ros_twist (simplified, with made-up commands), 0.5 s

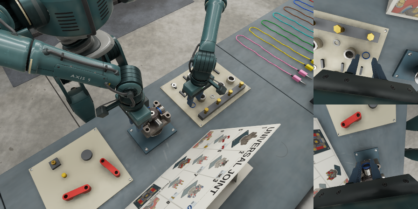R 476 -61 126, 1 0 -100, -100 -1 -1, 26. L 488 204 40, 0 1 -100, -1 -100 -1, 36. Base. Camera 761 -211 716, -43 35 -83, 62 78 1

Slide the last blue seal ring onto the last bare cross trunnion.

right_twist: {linear: {x: -0.001, y: 0.005, z: -0.005}, angular: {x: 0.02, y: 0.00, z: -0.01}}
right_gripper: {position: 0.022}
left_twist: {linear: {x: 0.000, y: 0.000, z: 0.000}, angular: {x: 0.00, y: 0.00, z: 0.00}}
left_gripper: {position: 0.036}
cmd_vel: {linear: {x: 0.000, y: 0.000}, angular: {z: 0.000}}
